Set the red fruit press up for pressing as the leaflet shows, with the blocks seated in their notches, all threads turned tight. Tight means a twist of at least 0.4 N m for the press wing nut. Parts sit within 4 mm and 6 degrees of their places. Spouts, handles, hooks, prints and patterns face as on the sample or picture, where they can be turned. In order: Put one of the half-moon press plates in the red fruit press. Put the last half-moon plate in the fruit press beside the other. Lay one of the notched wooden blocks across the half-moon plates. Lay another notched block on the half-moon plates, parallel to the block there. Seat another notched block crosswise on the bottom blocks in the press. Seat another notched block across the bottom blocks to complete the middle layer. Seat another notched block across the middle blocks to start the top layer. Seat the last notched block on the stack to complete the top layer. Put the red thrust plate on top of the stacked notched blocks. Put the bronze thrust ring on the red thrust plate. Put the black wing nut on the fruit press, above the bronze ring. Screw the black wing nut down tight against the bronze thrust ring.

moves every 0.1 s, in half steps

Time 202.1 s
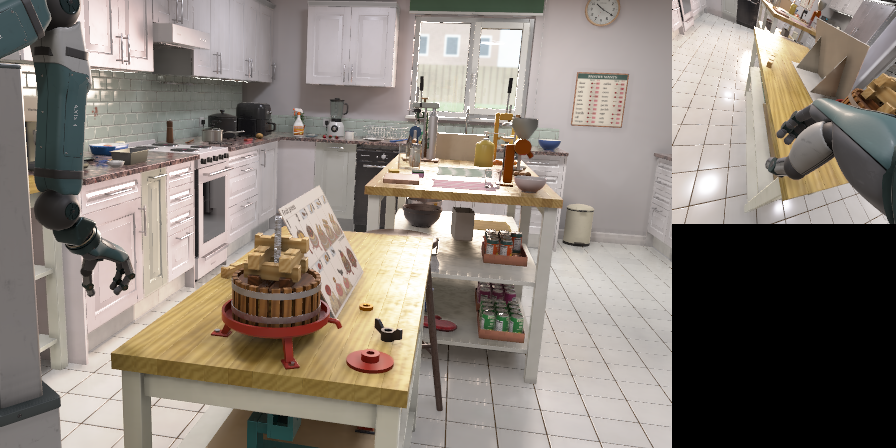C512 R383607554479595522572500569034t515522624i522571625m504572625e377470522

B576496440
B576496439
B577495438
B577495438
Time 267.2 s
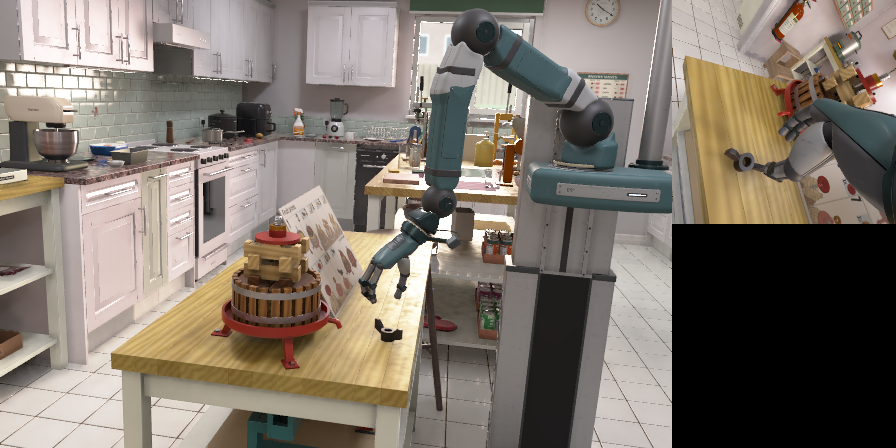C512 R533611566494599513410500457048t515515624i521578625m504578625e571469578

R522540502
R514524501500498502500
hold
hold
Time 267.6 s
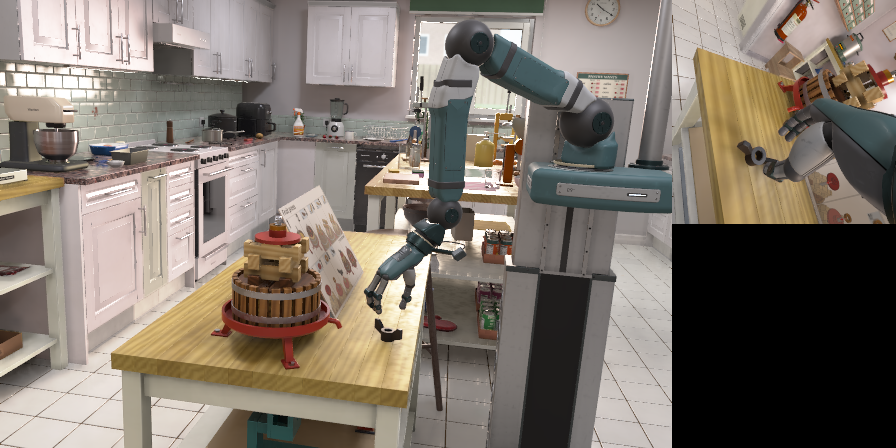C512 R535615566493599513410499456048t515515624i521578625m504578625e568475577

hold
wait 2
R500512500t501498500i500502500m500503500
R500528502502500498500
R498546502
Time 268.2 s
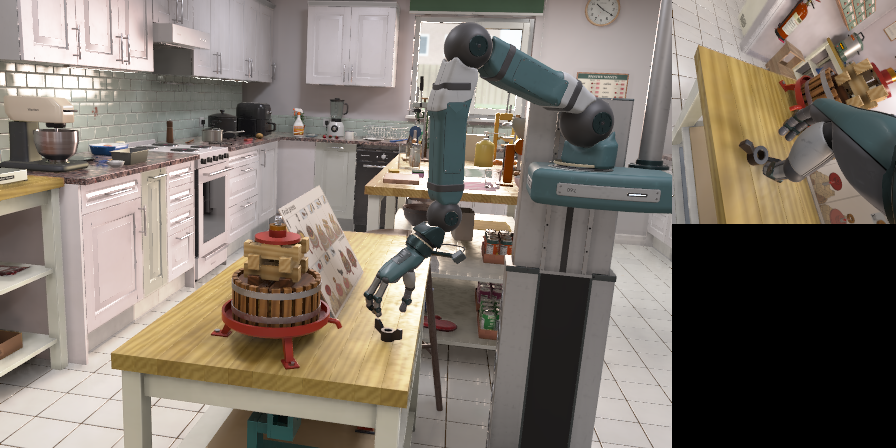C512 R535618566494599513410500456050t515514624i521579625m504580625e567477577

R498556500i500501500
R500554500
R500542500
R502526500
